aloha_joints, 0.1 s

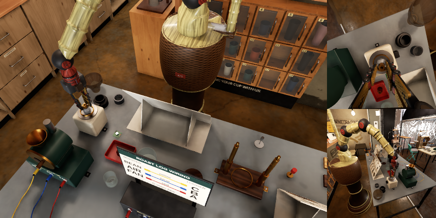R joints 33 39 28 71 0 42 -104, 595 -360 187, -1 1 -100, -95 32 1, 28. Torso joints 415. Camera 1122 297 1062, -57 -25 -78, -38 92 -2
[0.570, 0.675, 0.493, 1.248, 0.002, 0.734, -1.818, 0.21, 0.415]

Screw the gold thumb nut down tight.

[0.571, 0.672, 0.496, 1.251, 0.004, 0.729, -1.957, 0.10, 0.415]
